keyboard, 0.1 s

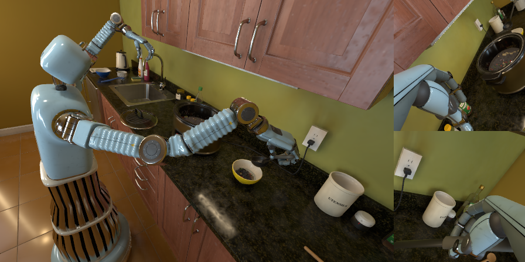R 340 371 495, 8 99 12, 99 -7 -11, 11, tips 17 74 126, 24 105 127, 6 98 125, -11 96 122, -27 99 106. L -320 232 1223, 0 100 0, -99 0 12, 46, tips 16 -58 127, 25 -120 127, 6 -121 127, -11 -121 123, -27 -124 106. Camera 652, 7 52 85, 99 -13 0

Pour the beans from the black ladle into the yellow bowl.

R> f11 s11 i4 e2 j1 x11
